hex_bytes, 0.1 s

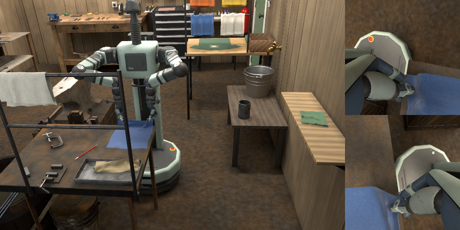R -384 963 1734, 29 74 -61, -32 67 67, 0, tips 12 33 106, 17 42 105, 3 39 106, -11 38 102. L -191 962 1713, -41 74 -54, -45 -68 -59, 0, tips 14 -36 105, 18 -45 106, 3 -40 106, -11 -38 102. Base. Camera 1724, -2 47 88, 100 4 0

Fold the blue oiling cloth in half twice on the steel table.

83778D7F1800800800FFF7FC8017F280080080080080080080080080083187B7F182980E805FFF8007F47F380380F801800800800800800800800800800
